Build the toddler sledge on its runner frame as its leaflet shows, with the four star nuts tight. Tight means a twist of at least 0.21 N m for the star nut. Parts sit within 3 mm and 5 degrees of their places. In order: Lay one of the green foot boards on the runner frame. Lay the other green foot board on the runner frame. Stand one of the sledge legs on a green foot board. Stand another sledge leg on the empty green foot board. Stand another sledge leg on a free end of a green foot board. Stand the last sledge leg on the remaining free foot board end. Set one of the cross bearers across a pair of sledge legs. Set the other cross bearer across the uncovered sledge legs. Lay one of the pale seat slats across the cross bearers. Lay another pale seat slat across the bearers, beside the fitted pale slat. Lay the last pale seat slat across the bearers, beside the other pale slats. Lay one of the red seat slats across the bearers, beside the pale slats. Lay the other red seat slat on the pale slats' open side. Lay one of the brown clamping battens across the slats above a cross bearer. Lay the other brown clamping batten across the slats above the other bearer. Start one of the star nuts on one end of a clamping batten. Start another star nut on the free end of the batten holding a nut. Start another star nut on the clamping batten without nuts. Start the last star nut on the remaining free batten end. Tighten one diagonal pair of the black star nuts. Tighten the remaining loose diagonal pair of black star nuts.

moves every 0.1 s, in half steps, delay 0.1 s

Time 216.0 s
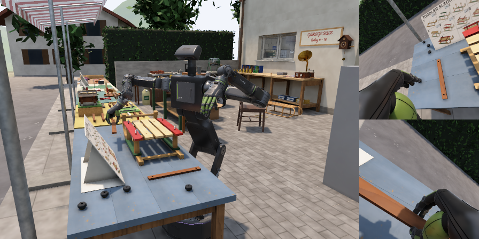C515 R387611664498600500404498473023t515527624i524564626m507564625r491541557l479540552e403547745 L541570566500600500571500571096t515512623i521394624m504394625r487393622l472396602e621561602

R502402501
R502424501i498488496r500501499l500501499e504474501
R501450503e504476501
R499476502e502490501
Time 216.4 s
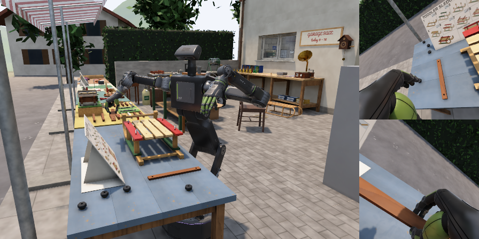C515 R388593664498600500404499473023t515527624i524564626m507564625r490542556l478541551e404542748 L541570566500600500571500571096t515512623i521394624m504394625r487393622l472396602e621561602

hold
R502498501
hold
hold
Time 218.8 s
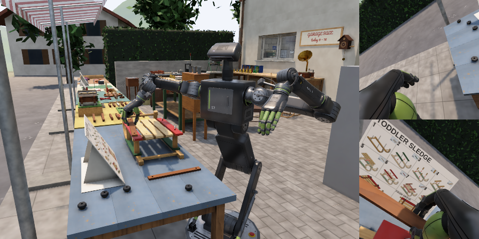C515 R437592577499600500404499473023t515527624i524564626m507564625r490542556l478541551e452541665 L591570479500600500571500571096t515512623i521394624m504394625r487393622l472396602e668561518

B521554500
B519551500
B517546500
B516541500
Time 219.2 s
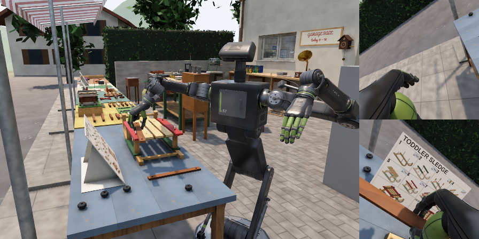C515 R449592556498600500404499473023t515527624i524564626m507564625r490542556l478541551e465541643 L603570458500600500571500571096t515512623i521394624m504394625r487393622l472396602e681561496

B514535500
B511530500
B509524500
B507517499
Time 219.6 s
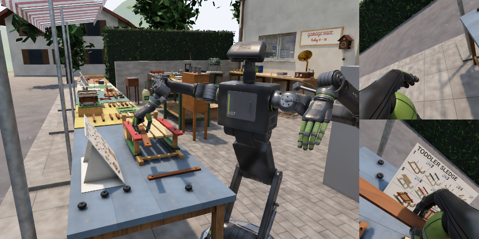C515 R457592542498600500404499473023t515527624i524564626m507564625r490542556l478541551e473541628 L611570444500600500571500571096t515512623i521394624m504394625r487393622l472396602e690560482

B504510500
hold
hold
hold
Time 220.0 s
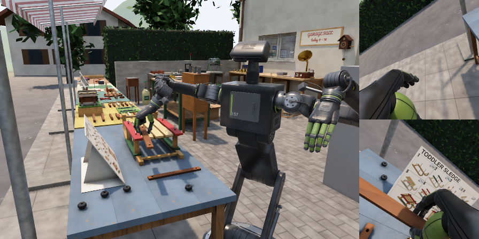C515 R459592539498600500404499473023t515527624i524564626m507564625r490542556l478541551e476541623 L613570440500600500571500571096t515512623i521394624m504394625r487393622l472396602e692560477

hold
hold
hold
hold
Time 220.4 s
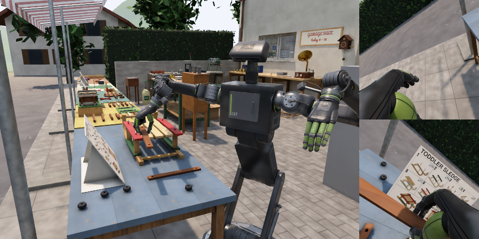C515 R459592539499600500404499473023t515527624i524564626m507564625r490542556l478541551e476541623 L613570441500600500571500571096t515512623i521394624m504394625r487393622l472396602e692561477

hold
hold
hold
R500494512500504500500
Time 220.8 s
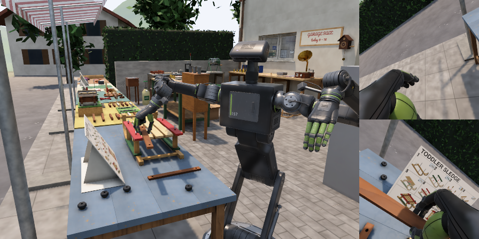C515 R459592539499600500404499473023t515527624i524564626m507564625r490542556l478541551e476541623 L613570441500600500571500571096t515512623i521394624m504394625r487393622l472396602e692561477

R501490524500508500500
R500490548500516500500
R498494573500524500500
R496498593500530500500
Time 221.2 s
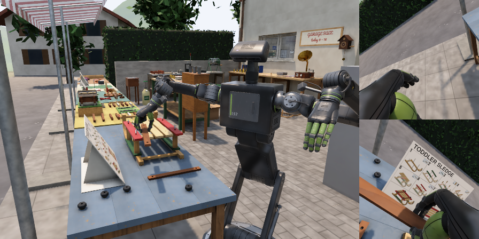C515 R459590546498600500402499482023t515527624i524564626m507564625r490542556l478541551e477542627 L613570441500600500571500571096t515512623i521394624m504394625r487393622l472396602e692561477

R497500603500534500500
R497500606500536500500
R497500603500536500500
R497500603500536500500
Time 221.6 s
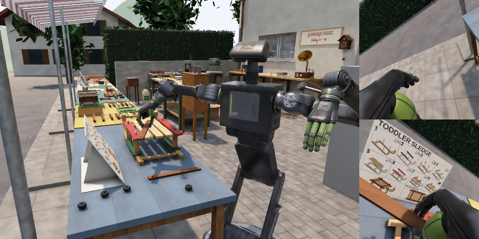C515 R458590568498600500400498507023t515527624i524564626m507564625r490542556l478541551e482549641 L613570441500600500571500571096t515512623i521394624m504394625r487393622l472396602e692561477

R496500605501536498500
R496498605501538498500
R496498605501538498500e546544550
R496500605500536500500
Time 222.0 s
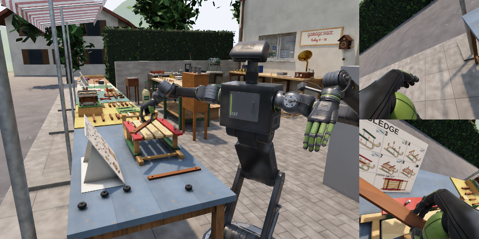C515 R457590590499600501406498534023t515527624i524564626m507564625r490542556l478541551e491557654 L613569441500600500571500571096t515512623i521394624m504394625r487393622l472396602e692561477

R497500603500536500500
R497500606503536499500e555512543
R496500605503536499500e559496546
R497500603502536501500t502523493m499491497r500501500e557486540
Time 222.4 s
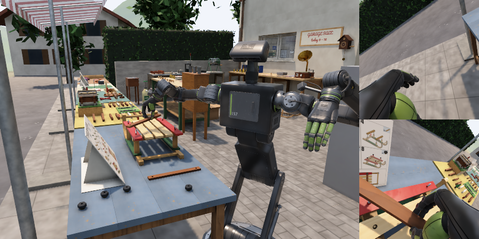C515 R456590613499600501418499558023t515527624i524564626m507564625r490542556l478541551e503565665 L613569441500600500571500571096t515512623i521394624m504394625r487393622l472396602e692561477

R495500602500536500500e559476538
R497498603500536500500e560464537
R494498604502536501500e557454533
R497500603502536501500e550452526
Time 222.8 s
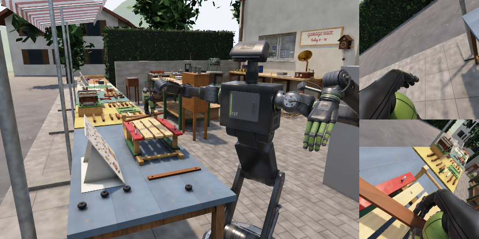C515 R455590636499600501437499578023t514527624i524564626m506565625r490543556l478541551e516560673 L613569441500600500571500571096t515512623i521394624m504394625r487393622l472396602e692561477

R496498600500536500500e547442516
R497500589500532500500e538440511
R497502574502526501500e526454505
R498510547502518501500e513470502
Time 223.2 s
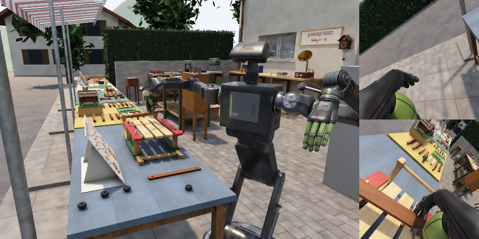C515 R454591656500600502458498591023t514527624i524564626m506565625r490543556l478541551e526548677 L613569441500600500571500571096t515512623i521394624m504394625r487393622l472396602e692561477

R498520521e504492501
R498514506
hold
R501500498
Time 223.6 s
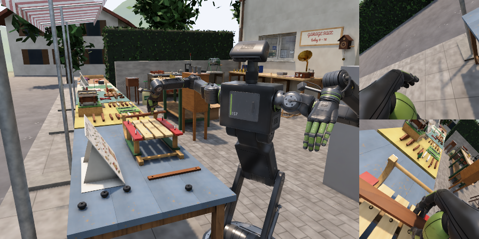C515 R454594661500600502463498593023t514527624i524564626m506565625r490543556l478541551e528545678 L613569441500600500571500571096t515512623i521394624m504394625r487393622l472396602e692561477

hold
R501498498500502500500
hold
R498502496
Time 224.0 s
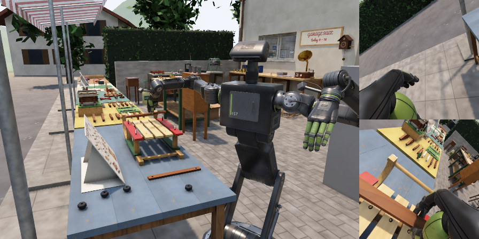C515 R454594661500600502464498593023t514527624i524564626m506565625r490543556l478541551e528545678 L613569441500600500571500571096t515512623i521394624m504394625r487393622l472396602e692561477

R498508492502502501500
R499514490502502504500
R501516491502502504500
R500512493502502504500
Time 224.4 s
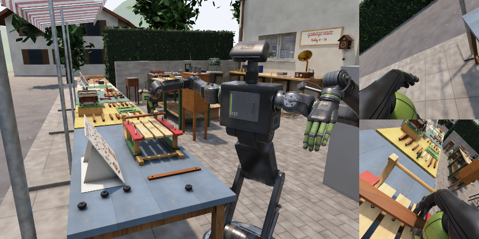C515 R454596660498600503465497594023t514527624i524564626m506565625r490543556l478541551e527545677 L613569441500600500571500571096t515512623i521394624m504394625r487393622l472396602e692561477

R499508497502502501500
R501506498
R501506498
R499506497
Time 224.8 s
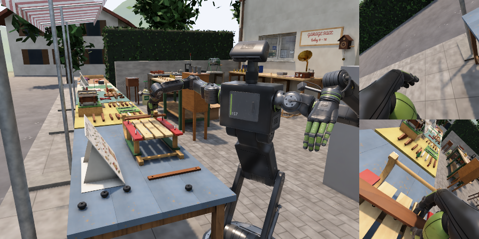C515 R454598660498600504466495594023t514527624i524564626m506565625r490543556l478541551e527545677 L613569441500600500571500571096t515512623i521394624m504394625r487393622l472396602e692561477

R498506499
hold
R501500498
hold
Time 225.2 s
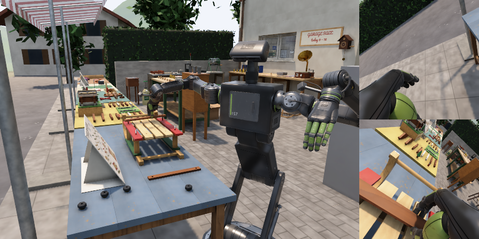C515 R453600660498600504466495594023t514527624i524564626m506565625r490543556l478541551e526545677 L613569441500600500571500571096t515512623i521394624m504394625r487393622l472396602e692561477

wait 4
R499498497
hold
hold
hold
R499490497
R501482498
R500482500499500502500
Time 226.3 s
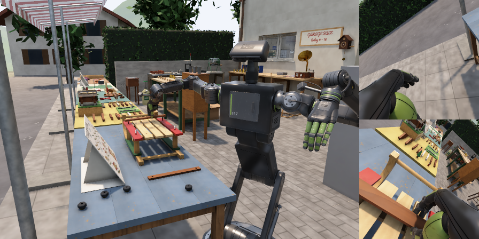C515 R453599659498600504466495594023t514527624i524564626m506565625r490543556l478541551e526545677 L613569441500600500571500571096t515512623i521394624m504394625r487393622l472396602e692561477

R502490501499500504500
R501498503499498504500
R501504503498498506500
hold
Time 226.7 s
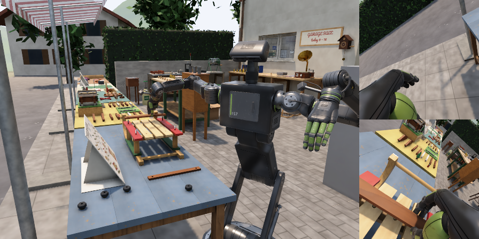C515 R454597660495600504465495594023t514527624i524564626m506565625r490543556l478541551e528545678 L613569441500600500571500571096t515512623i521394624m504394625r487393622l472396602e692561477

hold
hold
R500500500501500498500
R499504502
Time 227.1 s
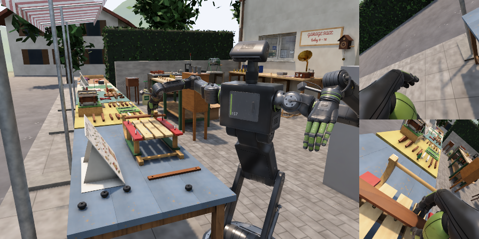C515 R453598660494600503465495594023t514527624i524564626m506565625r490543556l478541551e529545678 L613569441500600500571500571096t515512623i521394624m504394625r487393622l472396602e692561477

R500506500
R499504497
Rt504522493i499487496
R501500496
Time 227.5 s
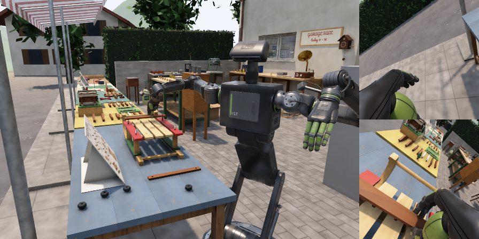C515 R453599660494600503465495594023t514527624i524564626m506565625r490543556l478541551e528545678 L613569441500600500571500571096t515512623i521394624m504394625r487393622l472396602e692561477

R501500498
R499500502
R498500503
R498500503
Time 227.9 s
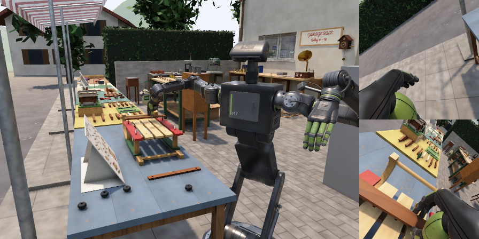C515 R453599660494600503465495594023t515527624i525564626m506565625r490543556l478541551e528545678 L613569441500600500571500571096t515512623i521394624m504394625r487393622l472396602e692561477

R500500500
R501500498
R501500496
R502500494
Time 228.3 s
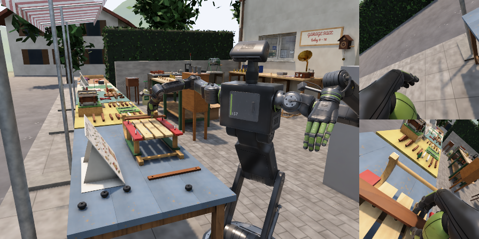C515 R453600660494600503465495594023t515527624i525564626m506564625r490543556l478541551e528545678 L613569441500600500571500571096t515512623i521394624m504394625r487393622l472396602e692561477

R501500496
R499498502
R498498503
R498500503
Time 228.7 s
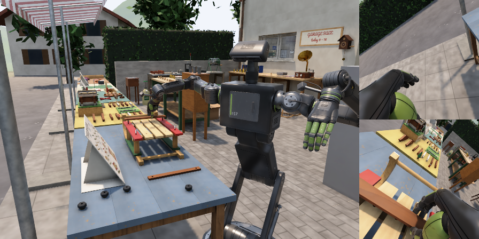C515 R453600660494600503465495594023t515527624i525564626m506564625r490543556l478541551e528545678 L613569441500600500571500571096t515512623i521394624m504394625r487393622l472396602e692561477

R500500500
R501500498
R501502498
R499502497
